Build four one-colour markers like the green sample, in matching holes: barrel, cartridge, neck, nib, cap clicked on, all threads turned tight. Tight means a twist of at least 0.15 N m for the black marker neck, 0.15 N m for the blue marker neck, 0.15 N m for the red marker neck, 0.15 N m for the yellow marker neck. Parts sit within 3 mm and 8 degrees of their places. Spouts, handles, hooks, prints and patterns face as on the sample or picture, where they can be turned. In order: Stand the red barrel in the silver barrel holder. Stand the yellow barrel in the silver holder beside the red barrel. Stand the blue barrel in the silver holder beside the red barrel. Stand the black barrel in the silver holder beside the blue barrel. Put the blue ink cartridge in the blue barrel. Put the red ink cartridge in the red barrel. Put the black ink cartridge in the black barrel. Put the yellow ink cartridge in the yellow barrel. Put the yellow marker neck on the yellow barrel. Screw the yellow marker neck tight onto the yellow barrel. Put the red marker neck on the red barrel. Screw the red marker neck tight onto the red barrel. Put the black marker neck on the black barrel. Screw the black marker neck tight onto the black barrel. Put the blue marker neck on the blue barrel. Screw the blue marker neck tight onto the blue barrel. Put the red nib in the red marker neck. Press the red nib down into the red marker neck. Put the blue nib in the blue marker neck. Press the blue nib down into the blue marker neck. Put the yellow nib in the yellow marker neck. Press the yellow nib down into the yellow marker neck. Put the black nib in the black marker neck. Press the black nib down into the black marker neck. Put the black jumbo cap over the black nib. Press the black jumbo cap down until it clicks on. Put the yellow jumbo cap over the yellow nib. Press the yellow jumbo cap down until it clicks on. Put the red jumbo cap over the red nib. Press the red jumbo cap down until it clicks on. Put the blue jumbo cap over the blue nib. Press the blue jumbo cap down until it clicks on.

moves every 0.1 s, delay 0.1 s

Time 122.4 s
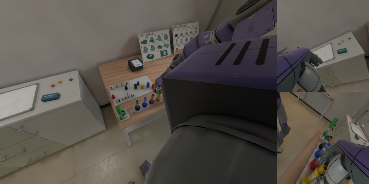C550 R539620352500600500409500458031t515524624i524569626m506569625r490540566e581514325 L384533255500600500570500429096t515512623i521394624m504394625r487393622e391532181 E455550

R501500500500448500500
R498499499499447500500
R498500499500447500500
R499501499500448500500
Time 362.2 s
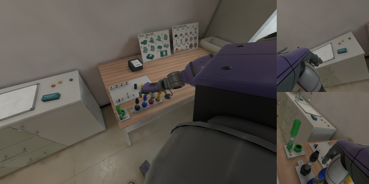C550 R513618336485599498412488546027t515517624i515576625m506542573r490540566e599529311 L383533256500600500570500429096t515512623i521394624m504394625r487393622e391532181 E455550

R504511500t500508500i500492500m500501503
R504507500t500506500i500493500m500501502
R503500500t500505499i500495499m500500501
R502493500t501509498i501491498m500500499r500500498
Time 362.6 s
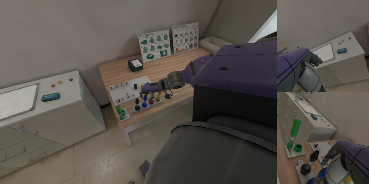C550 R513617335486599497412489546019t515523624i515570625m506543572r490540566e599528311 L383533256500600500570500429096t515512623i521394624m504394625r487393622e391532181 E455550

R500485500499499500500t501512497i501488497m500500497r500500497
R498481501500498499500m500500497r500500497
R491479507500498498500t499495502i499505502m500500503r500500502
R481479515500497498500t499492503i499508503
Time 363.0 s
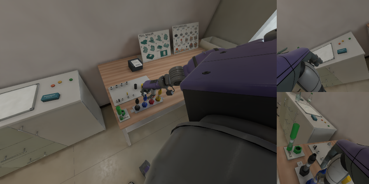C550 R514613335487599496411490545005t516532622i516561623m507543571r490540563e599523309 L383533256500600500570500429096t515512623i521394624m504394625r487393622e391532180 E455550

R470484524501496497500t500498501i500502501m500500503r500500502
R464492529501496497500t500501500i500499500m500500501r500500501
R459497533501496498500t500505499i500496499
R459501533501496498500t501508499i501494499m500500498r500501498
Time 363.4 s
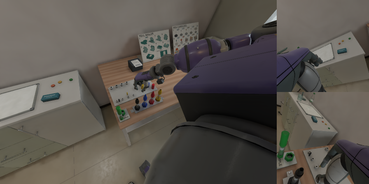C550 R504605343491600496409493541010t515529624i516565625m507543574r490540565e593527317 L383533256500600500570500429096t515512623i521394624m504394625r487393622e391532180 E455550

R460505533502496498500t500500501i500501500m499500500r500501500
R463511530502497498500t500503499i500497499m500500499r500500499e462522523
R472520523502497498500t499495501i499504501m500500502r500500502
R483527515502497497500
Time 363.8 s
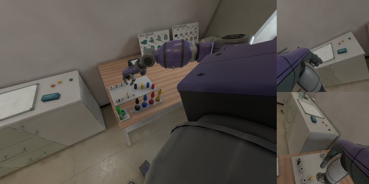C550 R485607359495600497406496534005t515533624i516562624m506543573r490541565e577539329 L383533256500600500570500429096t515512623i521394624m504394625r487393622e391532180 E455550

R493537506502497497500r500500501
R498541502502496498500
R500535500502497499500
R500524500501498499500
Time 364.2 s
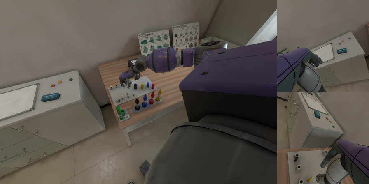C550 R480619363499600499405499530009t515530624i515564625m507543575r490540566e568547332 L383533256500600500570500429096t515512623i521394624m504394625r487393622e391532180 E455550

R501512500
hold
hold
hold
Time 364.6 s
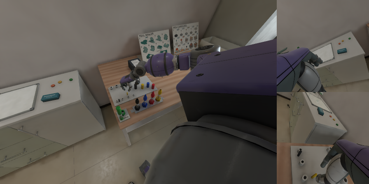C550 R480628363500600500404500527009t515529624i515564625m507543575r490540566e566549332 L383533256500600500570500429096t515512623i521394624m504394625r487393622e391532180 E455550

R500506500
R500513500
R500515500
R500514500501500500500
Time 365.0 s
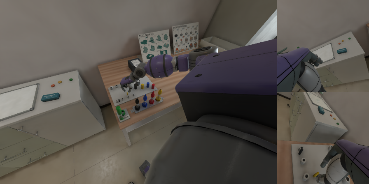C550 R480631363500600500404500527009t515529624i515564625m507543575r490540566e565551332 L383533256500600500570500429096t515512623i521394624m504394625r487393622e391532180 E455550

R500512500
R500509500
hold
hold
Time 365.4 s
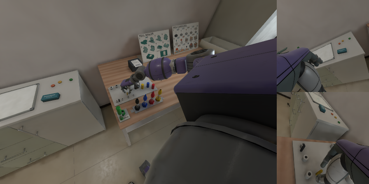C550 R480636363500600500404500527009t515529624i515564625m507543575r490540566e564553332 L383533256500600500570500429096t515512623i521394624m504394625r487393622e391532180 E455550

R500500500
hold
Rt500503500i500498500
Rt500505500i500496500
Ri500496500
Rt500505500i500495500
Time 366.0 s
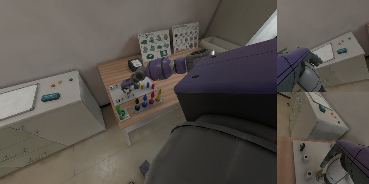C550 R480636363500600500404500527005t515533624i515562625m507543575r490540566e564553332 L383533256500600500570500429096t515512623i521394624m504394625r487393622e391532180 E455550

Rt500504500i500495500
Rt500504500i500495500
Rt500504500i500495500
Rt500501500i500498500
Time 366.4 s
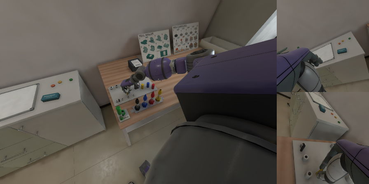C550 R480636363500600500404500527000t515537625i516557626m507543575r490540566e564553332 L383533256500600500570500429096t515512623i521394624m504394625r487393622e391532180 E455550

Rt501505498i501494498m500500499r500500499
Rt501510496i502490496m500500497r500500497
R501500500t501513495i502488495
R505494499500502500500m500500497r500500497
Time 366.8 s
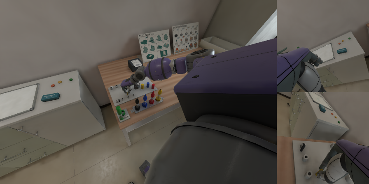C550 R480636363500600500404500527000t515538624i516555625m507543573r490540564e564553332 L383533256500600500570500429096t515512623i521394624m504394625r487393622e391532180 E455550

R511487498500504500500t501513496i502488496m500500497r500500497
R521481496500507501500t502512496m500500497
R531478493500509501500m500500497r500500497
R538477492500510501500
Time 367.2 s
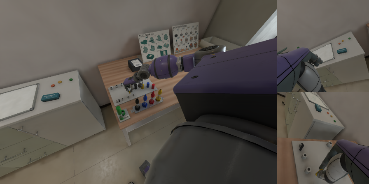C550 R487630362499600501406499535000t515538624i516556626m507543569r490540561e570549331 L383533256500600500570500429096t515512623i521394624m504394625r487393622e391532180 E455550

R541476492500510501500i502487495m500500497r500501497
R542477491500509501500
R542477491500509501500m500500497r500501498
R543477492500509501500
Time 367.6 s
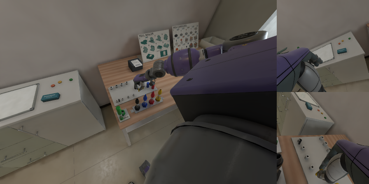C550 R505619358498600502413497548000t515538624i516555626m507543566r490541558e586536323 L383533256500600500570500429096t515512623i521394624m504394625r487393622e391532180 E455550

R543477491500509500500m500501497r500501498
R543477491500510500500e524468470
R541478492500510501500e521471468
R540482492500509501500e518474468
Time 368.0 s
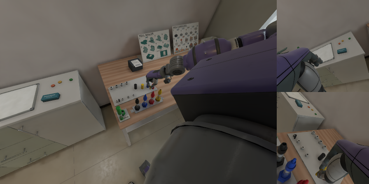C550 R524608355497600503421496561000t515538624i516555626m507544563r490542556e597521311 L383533256500600500570500429096t515512623i521394624m504394625r487393622e391532180 E455550

R536489492500508501500
R527497495500508501500
R516505497500506500500
R507505499
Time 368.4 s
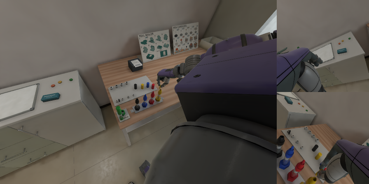C550 R538605352496600504429494570000t515538624i516555626m507545563r490542556e604512299 L383533256500600500570500429096t515512623i521394624m504394625r487393622e391532180 E455550

hold
R500501500
hold
hold
R500502501
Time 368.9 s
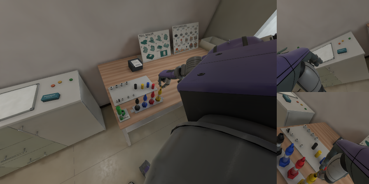C550 R539606351496600504430494571000t515538624i516555626m507545563r490542556e605514297 L383533256500600500570500429096t515512623i521394624m504394625r487393622e391532180 E455550

R501505501500500501500
R501505501
R500505500
R500506500
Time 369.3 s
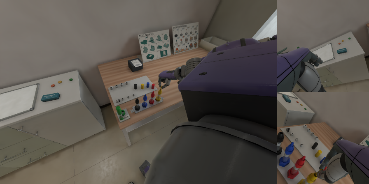C550 R539608352495600504430494571000t515538624i516555626m507545563r490542556e605515298 L383533256500600500570500429096t515512623i521394624m504394625r487393622e391532180 E455550

R500505500
R500503500
R500500500
hold
hold
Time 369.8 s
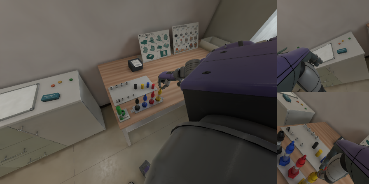C550 R539609352495600504430494571000t515538624i516555626m507545563r490542556e605516298 L383533256500600500570500429096t515512623i521394624m504394625r487393622e391532180 E455550

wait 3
R500500500t501511497i502489496r500501500
R500499500t501505498i501495498
Rt500500499i500501500r500499500
R500499500t500499500r500499500
R500499500499500499500t500498500i500501500
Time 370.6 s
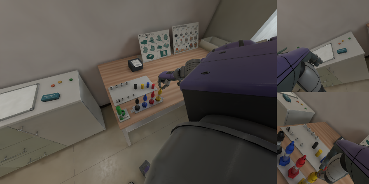C550 R539609352495600504430494571000t515537624i516556626m507545563r490543556e605516298 L383533256500600500570500429096t515512623i521394624m504394625r487393622e391532180 E455550

R500499501498500498500t500498500i499502500
R499499501497500497500t500497500i499504500
R499499500497500497500t500491500i499510500m500501503r500499504
R499500500t500486501i499514500m500499504r500499506
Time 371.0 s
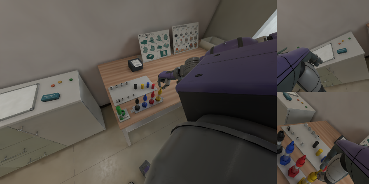C550 R539608352498600501430498571002t515535624i516559626m507545563r490542556e604514300 L383533256500600500570500429096t515512623i521394624m504394625r487393622e391532180 E455550

R500500500500500499500t500485500i499515500m500499508r500500507
Ri500510500r500499506
R500500500m499500506r500499504
Rr500499503
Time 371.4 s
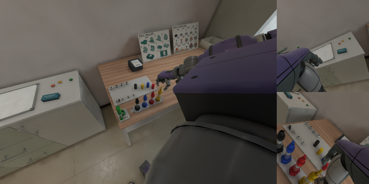C550 R539608352500600500430500571025t515520624i515575626m507543570r490541563e603513301 L383533256500600500570500429096t515512623i521394624m504394625r487393622e391532180 E455550

Rm500500503
hold
R500501497500500503500
R499503494499500507500
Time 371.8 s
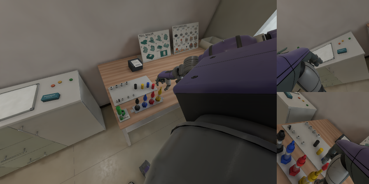C550 R539608352500600500430500571027t515518624i515576626m506543574r490540566e603513301 L383533256500600500570500429096t515512623i521394624m504394625r487393622e391532180 E455550

R499505492499500509500
R500508493500499509500
R500510495500499506500
R500509497
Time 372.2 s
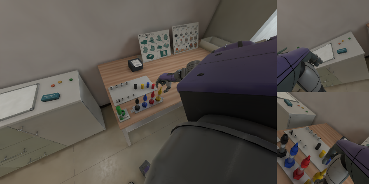C550 R538611349488599500430492571027t515518624i515576626m507544574r490540566e605515298 L383533256500600500570500429096t515512623i521394624m504394625r487393622e391532180 E455550

R500506499
hold
hold
hold
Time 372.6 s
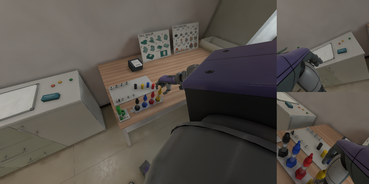C550 R538613348486599499430491571027t515518624i515576626m507544575r490540566e606518298 L383533256500600500570500429096t515512623i521394624m504394625r487393622e391532180 E455550

R500501500500501500500
hold
R501502500
R501503500
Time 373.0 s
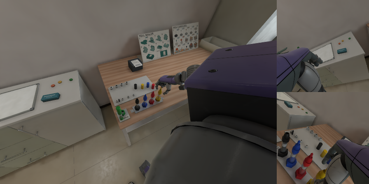C550 R538614348486599499430491571027t515518624i515576626m507544575r490540566e606519298 L383533256500600500570500429096t515512623i521394624m504394625r487393622e391532180 E455550

R500503500
R501504500
R501505500
R501506499499500500500m499500502
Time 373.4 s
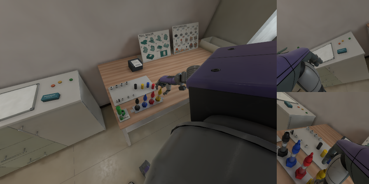C550 R538614348486599500430490571027t515518624i515576626m507543573r490540566e606520298 L383533256500600500570500429096t515512623i521394624m504394625r487393622e391532180 E455550

R502507499
R502508499
R502509499
R502510499m500500504
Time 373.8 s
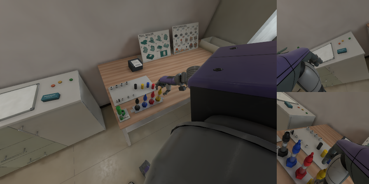C550 R538615348485599500430490571027t515518624i515576626m506543571r490540566e606520298 L383534256500600500570500429096t515512623i521394624m504394625r487393622e391532181 E455550

R502510500
R502511500m500501505
R502512499m500501506
R503512499
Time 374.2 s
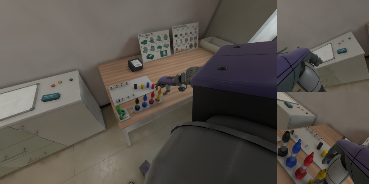C550 R538615349485599501430489571027t515518624i515576626m506543570r490540566e607522298 L383534256500600500570500429096t515512623i521394624m504394625r487393622e391532181 E455550

R503513499
R503514499m500501507
R503515499m500501508
R503515499
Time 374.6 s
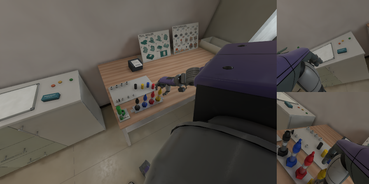C550 R538616349485599501430489571028t515518624i515576626m506544570r490540566e607523298 L383534256500600500570500429096t515512623i521394624m504394625r487393622e391532181 E455550

R503515499m500501509
R503515499
R503514499m500501510
hold
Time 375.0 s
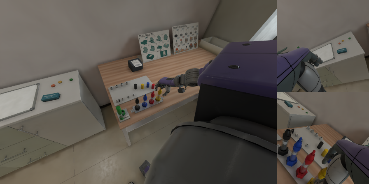C550 R538617349485599501430489571028t515518624i515576626m506544571r490540566e607524297 L383534256500600500570500429096t515512623i521394624m504394625r487393622e391532181 E455550

Rm500501510
Rm500500510
Rm499500510
hold
